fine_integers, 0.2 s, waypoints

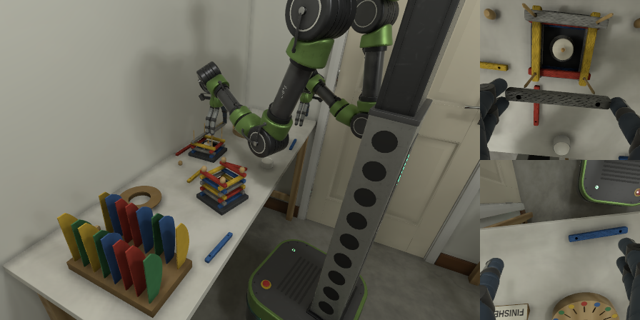R 322 -345 903, 0 0 -100, -20 98 0, 126, tips 0 -75 145, 12 74 147, -12 74 147. L 518 75 928, -1 1 -100, 24 -97 -1, 117, tips 0 67 146, 12 -68 147, -12 -67 147. Base. Camera -204 877 1381, 52 -70 -50, -78 -62 5
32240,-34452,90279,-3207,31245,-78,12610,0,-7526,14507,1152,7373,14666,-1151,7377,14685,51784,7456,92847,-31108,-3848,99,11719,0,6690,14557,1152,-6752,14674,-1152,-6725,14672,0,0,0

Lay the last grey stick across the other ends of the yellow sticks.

32241,-34453,90279,-3206,31244,-74,12610,0,-7520,14512,1152,7365,14672,-1151,7368,14691,52231,7485,92332,-31091,-3970,92,10266,0,6435,14631,1151,-6509,14719,-1152,-6421,14761,6,-2,-1
